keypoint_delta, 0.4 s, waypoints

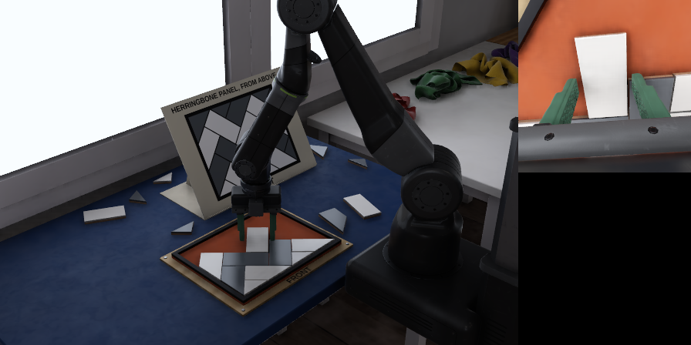R -17 868 1308, 0 100 0, 100 0 -1, 60. Base. Camera 903, -1 47 88, 100 1 0

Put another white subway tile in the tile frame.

R500498500504500500496500500 B500500500
